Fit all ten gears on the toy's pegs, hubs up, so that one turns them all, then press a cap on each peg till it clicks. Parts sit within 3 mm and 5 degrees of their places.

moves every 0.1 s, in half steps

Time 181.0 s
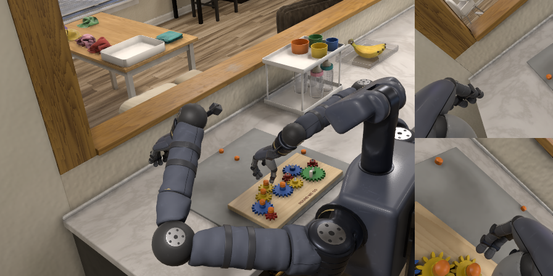C531 R517757602500600500424500565035t515522625i523571625m506571625r490540563l478539557e603701631 L453698541500600500572500430096t515512623i521394624m504394625r487393622l472396602e457686453

R437478498500494500500r500500502e445480495
R411498500500490500500r500500502l500500502
R395514498500486500500r500500502l500500501
R389520497500482500500
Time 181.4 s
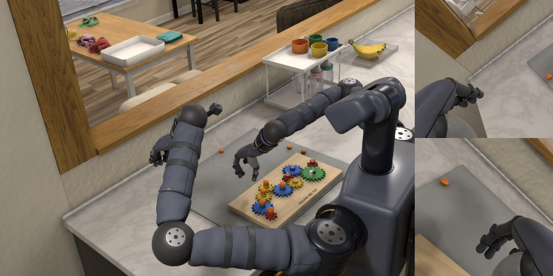C531 R500755602500600500420500560035t515522625i523571625m506572625r490540565l479539560e589699629 L453698541500600500572500430096t515512623i521394624m504394625r487393622l472396602e457686453

R389522499500482502500
R389522499500482502500
R389524497500482502500
R389524497500482502500
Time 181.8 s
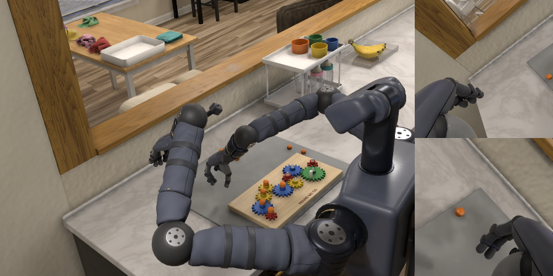C531 R476760602501600500413501549035t515522625i523571625m506572625r490540566l479539560e571702624 L453698541500600500572500430096t515512623i521394624m504394625r487393622l472396602e457686453

R395524498500484502500
R403520499500486502500
R419518499500490502500
R437512500
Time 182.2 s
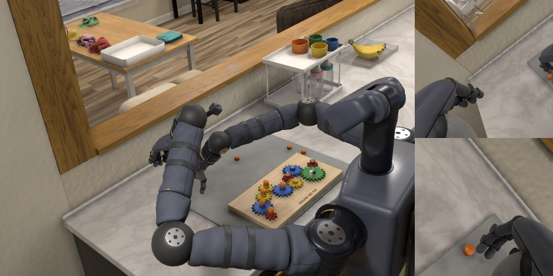C531 R455764601501600499408501539035t515522625i523571625m506572625r490540566l479539560e555706614 L453698541500600500572500430096t515512623i521394624m504394625r487393622l472396602e457686453

R458508500502498502500
R476506499
R490504501
hold
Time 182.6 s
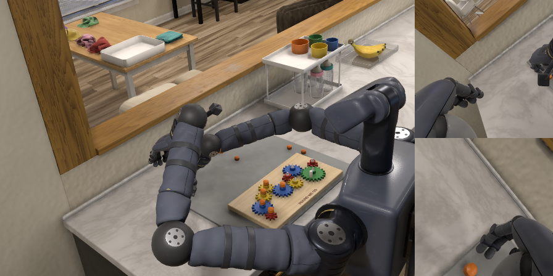C531 R449766601500600500408500539035t515522625i523571625m506572625r490540566l479539560e550707610 L453698541500600500572500430096t515512623i521394624m504394625r487393622l472396602e457686453

hold
R500498500
R500500500t500506500i500497501m500496500
R500510500t500507500i500496501m500495500
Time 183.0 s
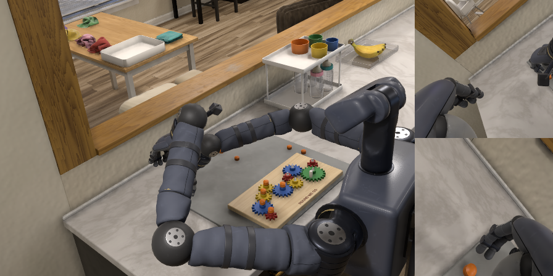C531 R449766602500600500408500539030t515525625i523570626m506569625r490540566l479539560e550707610 L453698541500600500572500430096t515512623i521394624m504394625r487393622l472396602e457686453

R500520500t500506500i500495500m500495500
R500524500t500506500i500493500m500495500
R500524500t500505500i500493500m500495500
R502518500t500506500i500494500m500495500
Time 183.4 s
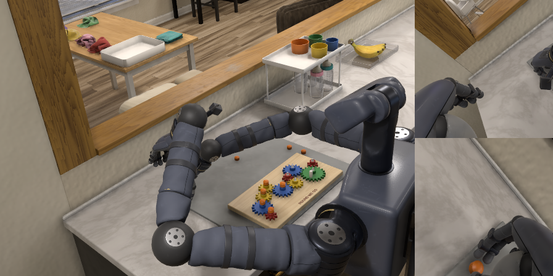C531 R449771602500600500408500539015t515532625i523562626m506563625r490540566l479539560e550710609 L453698541500600500572500430096t515512623i521394624m504394625r487393622l472396602e457686453

R500510500t500506500i500493500m500495500
R500504500t500502499i500497499m500499499
Rt501506498i500497499m500498499
Rt501511496i499496498m500497498r500500498l500500498
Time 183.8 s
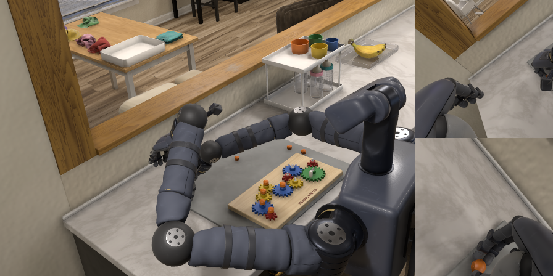C531 R449772602500600500408500539012t515533625i524560626m506561625r490540566l479539560e550710609 L453698541500600500572500430096t515512623i521394624m504394625r487393622l472396602e457686453

Rt502513496i499494498m500495498r500500497l501500497
Rr500500497
Rr500500497l501501497
Ri498493497r500500497
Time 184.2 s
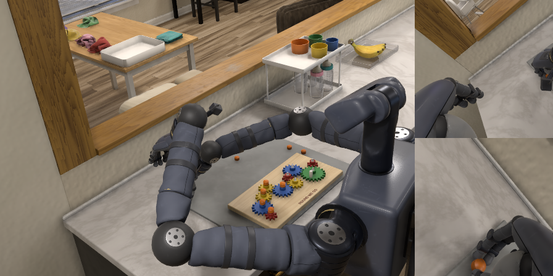C531 R449772602500600500408500539011t515535624i524560626m506561625r490540562l479540556e550710609 L453698541500600500572500430096t515512623i521394624m504394625r487393622l472396602e457686453

Rr500500497l500500498
Rr500500497l500500498
R500490502
R504474501r500501498l500501498
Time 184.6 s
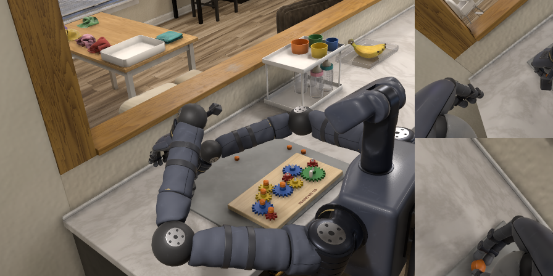C531 R449770602500600500408500539008t516536624i523558625m506561625r490540559l479540553e550710609 L453698541500600500572500430096t515512623i521394624m504394625r487393622l472396602e457686453

R514450500
R528436500498498500500t500509497i500497500m500494498r500501498l500501498
R553434503498496500500
R579444505500496500500
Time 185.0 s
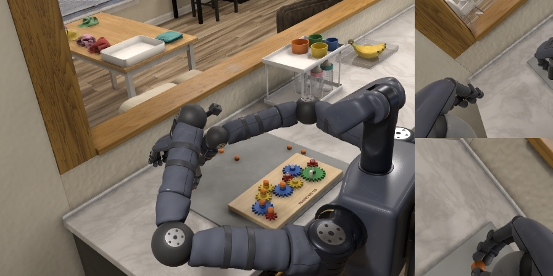C531 R457758602499600500407499537008t516537624i524558625m507561625r490541557l478541551e556704615 L453698541500600500572500430096t515512623i521394624m504394625r487393622l472396602e457686453

R600462505500494500500r499502499l500501499
R610480505500494498500
R614494507500494498500
R614500505500494498500
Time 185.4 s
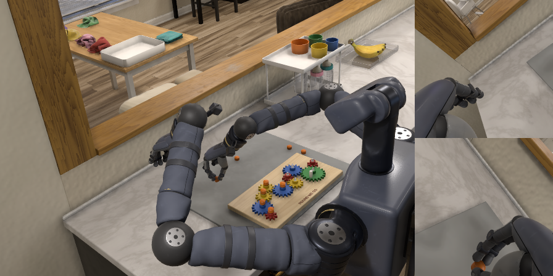C531 R480754603499600501406499533008t516537624i524557625m507561625r490542556l478542551e575700626 L453698541500600500572500430096t515512623i521394624m504394625r487393622l472396602e457686453

R614502505498494498500
R614502505498494498500
R614502505500492498500
R614502505500492498500
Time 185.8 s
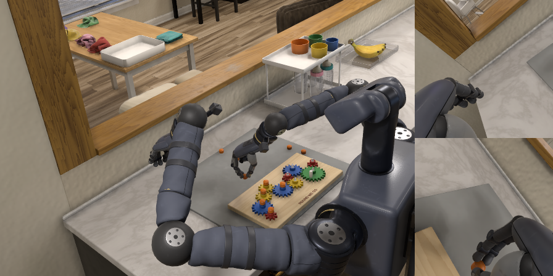C531 R504754604499600500404499528008t516537624i524557625m507561625r490542556l478542550e599701631 L453698541500600500572500430096t515512623i521394624m504394625r487393622l472396602e457686452

R614502505500494498500e621498500
R614502505500494498500e622496490
R612500505
R608500506500496498500
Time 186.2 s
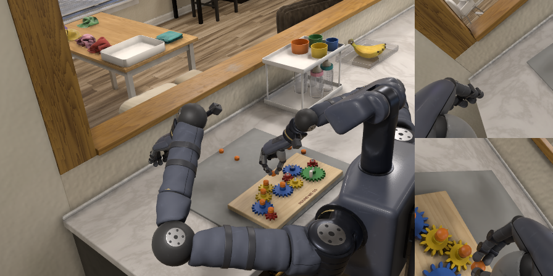C531 R528754605500600500403499525008t516537624i524557625m507561625r490542556l478542550e624701629 L453698541500600500572500430096t515512623i521394624m504394625r487393622l472396602e457687453

R594502506
R573502504
R549500502
R528500500t499508498m499493497r500501500
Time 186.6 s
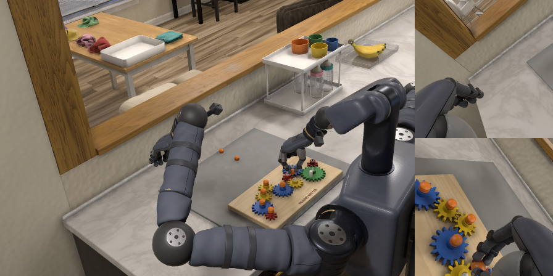C531 R542754606500600500403500524008t516537624i524557625m507561625r490543556l478542550e643703622 L453698541500600500572500430096t515512623i521394624m504394625r487393622l472396602e457687453

R512500500
hold
Rt500510497i499496499m500492497
R500500500
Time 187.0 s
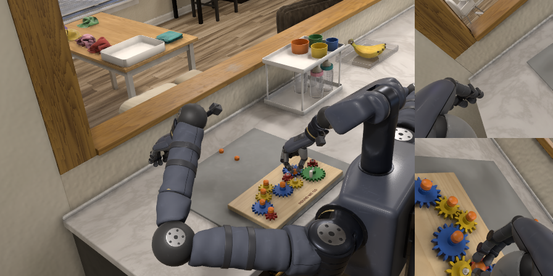C531 R543754606500600500403500524007t515536624i523557625m506560626r490543556l478542550e645703621 L453698541500600500572500430096t515512623i521394624m504394625r487393622l472396602e457687453

hold
hold
R500508498
R500518498
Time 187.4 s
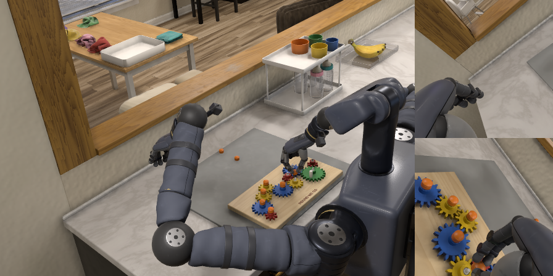C531 R543755606500600500403500524007t515536624i523556625m506560626r490543556l478542550e645703621 L453698541500600500572500430096t515512623i521394624m504394625r487393622l472396602e457687453

R499524496
R500524498
R500520498
R500516500t499509497i500498499m500493496
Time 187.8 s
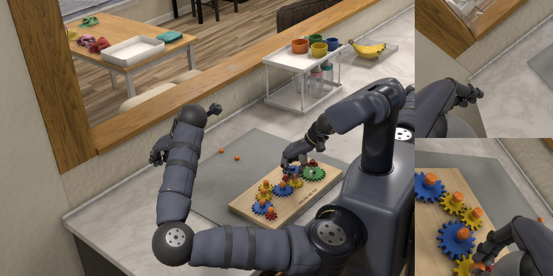C531 R543760605500600500403500524007t515536624i523556625m506560626r490543556l478542550e644704621 L453698541500600500572500430096t515512623i521394624m504394625r487393622l472396602e457687453

R500516502t499506498i500499500m500494497r500499501l501499501
R500512502
Rr500499502l501499503
Rt500509498
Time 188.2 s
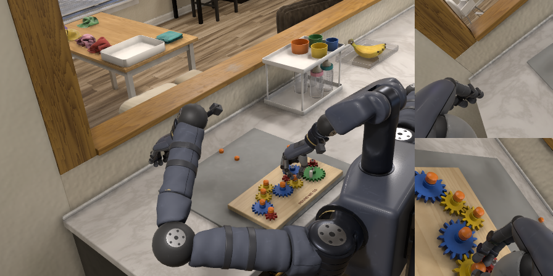C531 R543760605500600501403499524008t515535624i523556625m506559625r490542558l479541553e644704621 L453698540500600500572501430096t515512623i521394624m504394625r487393622l472396602e457687453

Rt500511497l500500501
hold
Rt500512496i500499499m499494497r500501499l500501499
R503504504
R503494504
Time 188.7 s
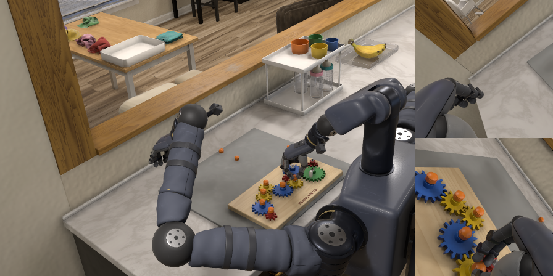C531 R543760605500600500403500524008t515536624i524556625m506560625r490543558l478542552e644704621 L453698540500600500572500430096t515512623i521394624m504394625r487393622l472396602e457687453

R501480504i499497500m500493497r500500498l500500499
R499468504
R499472504
R498482502
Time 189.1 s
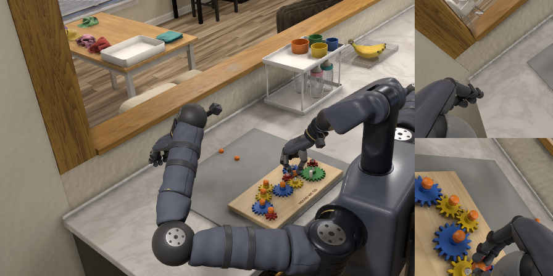C531 R543755606500600500403500524007t515536624i523556626m506561625r490543556l478542551e644704621 L453698541500600500572500430096t515512623i521394624m504394625r487393622l472396602e457687453

hold
hold
hold
R501506496
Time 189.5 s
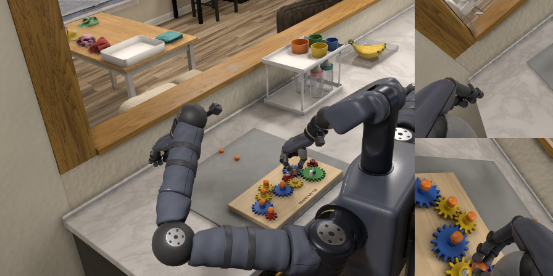C531 R543754606500600500403500524007t515536624i523556626m506561625r490543556l478542551e644704621 L453698541500600500572500430096t515512623i521394624m504394625r487393622l472396602e457687453

R501514492
R501520492
R499520496
R500516498
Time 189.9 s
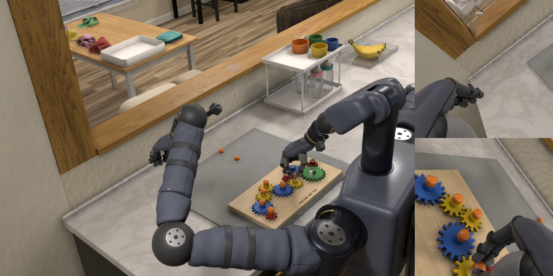C531 R543758605500600500403500524007t515536624i523556626m506561625r490543556l478542551e644704621 L453698541500600500572500430096t515512623i521394624m504394625r487393622l472396602e457687453

R500512500
R500510500
R500510500
hold
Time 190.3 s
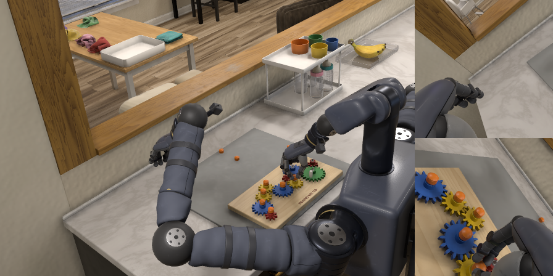C531 R543760605500600501403500524007t515536624i523556626m506560625r490543556l478542551e644704621 L453698541500600500572500430096t515512623i521394624m504394625r487393622l472396602e457687453

R500506500498500500500
hold
hold
R500504500t501508498i500498499m500494498
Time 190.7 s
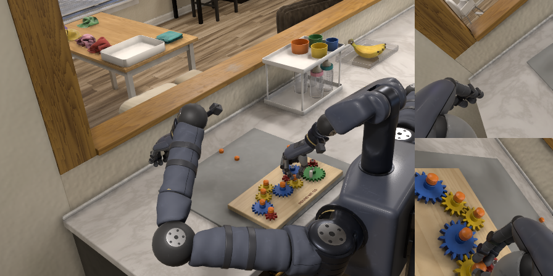C531 R543760605500600500403500524007t515536624i523556625m506560625r490543556l478542551e644704621 L453698541500600500572500430096t515512623i521394624m504394625r487393622l472396602e457687453

R500502500t500503499i500499499m500498499
Rt500499500i500501500m500501500
Rt500498500i500503500m500502500
Rt500497500i500504500m500504500
